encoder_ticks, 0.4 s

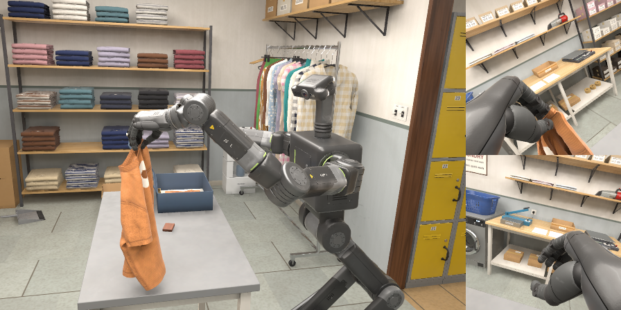R joints 92 38 -57 88 58 -59 57, 650 -133 402, 41 48 -77, 90 -7 43, 32, tips 15 25 124, 21 71 125, 4 73 125, -12 73 122, -27 75 109. L joints 99 34 -48 60 79 -65 8, 681 215 456, 34 -41 -85, -86 23 -46, 0, tips 15 -36 124, 22 -51 126, 4 -51 127, -12 -47 122, -27 -49 110. Torso joints 278. Base. Camera 683 1308 713, -23 -94 -26, -97 23 4
3095,2485,1396,3053,2706,1375,2698,32,15,25,124,21,71,125,4,73,125,-12,73,122,-27,75,109,3175,2435,1497,2732,2951,1307,2142,0,15,-36,124,22,-51,126,4,-51,127,-12,-47,122,-27,-49,110,278,0,0,2048

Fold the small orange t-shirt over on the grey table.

3007,2538,1423,3171,2634,1399,2856,36,15,21,125,21,73,125,4,72,125,-12,73,122,-27,75,109,3214,2412,1481,2757,2911,1288,2193,0,21,-81,98,18,-25,112,6,-36,118,-12,-48,122,-27,-49,110,278,0,0,2048
